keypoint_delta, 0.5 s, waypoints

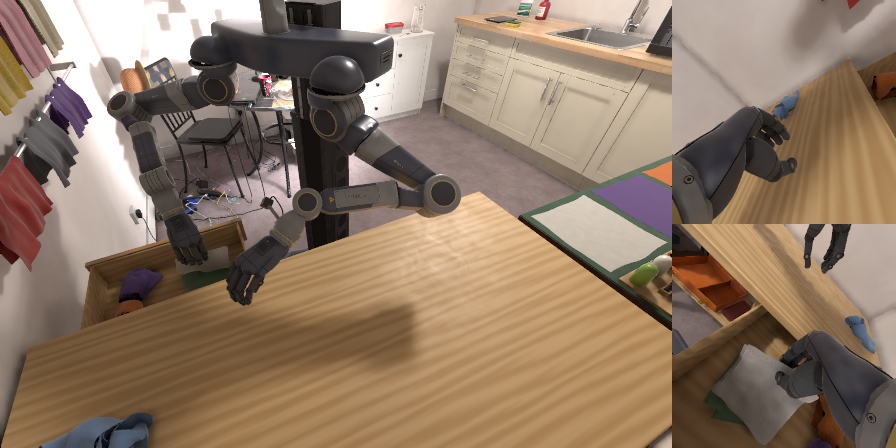R -408 670 610, 3 100 -4, 58 -5 -81, 0, tips 16 42 122, 20 56 125, 4 57 124, -12 53 122, -28 55 109. L -218 578 421, -29 91 -31, 62 42 66, 30, tips 15 -24 124, 21 -69 125, 4 -69 125, -13 -70 122, -27 -71 110. Base. Camera 1449, -2 67 74, 100 3 0

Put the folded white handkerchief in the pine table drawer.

R510532477510499484505497491t500504499i500496499m500499500r500500500l500500500 L500500500497498497502502503t500500500i500500500m500500500r500500500l500501500
